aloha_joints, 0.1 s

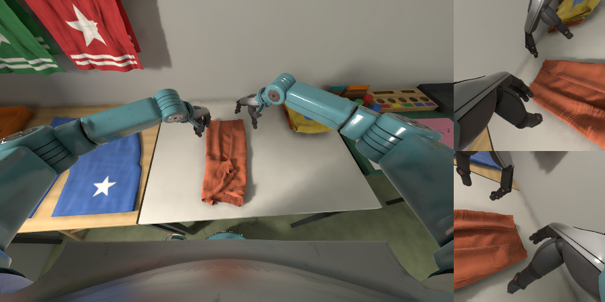R joints 73 25 -76 75 60 -51 13, 609 -82 874, 1 0 -100, 79 62 0, 96, tips 15 -11 124, 21 104 125, 4 105 126. L joints 69 34 -77 99 41 -63 47, 544 96 877, 0 0 -100, -93 38 0, 40, tips 15 -19 124, 21 -74 125, 4 -74 125. Torso joints 304. Base. Head 0 57. Camera 139 0 1346, 54 0 -84, 0 -100 0
[1.201, 0.588, -1.340, 1.734, 0.707, -1.108, 0.817, 0.42, 0.015, -0.019, 0.124, 0.021, -0.074, 0.125, 0.004, -0.074, 0.125, 1.273, 0.444, -1.325, 1.316, 1.048, -0.888, 0.220, 1.00, 0.015, -0.011, 0.124, 0.021, 0.104, 0.125, 0.004, 0.105, 0.126, 0.304, 0.000, 0.000, 0.000, 0.000, 1.000]

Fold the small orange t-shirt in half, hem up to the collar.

[1.204, 0.583, -1.339, 1.724, 0.710, -1.105, 0.812, 0.41, 0.015, -0.021, 0.124, 0.021, -0.073, 0.125, 0.004, -0.073, 0.125, 1.273, 0.443, -1.324, 1.314, 1.045, -0.888, 0.225, 1.00, 0.015, -0.007, 0.124, 0.021, 0.102, 0.125, 0.004, 0.103, 0.126, 0.304, 0.000, 0.000, -0.001, -0.003, 1.000]
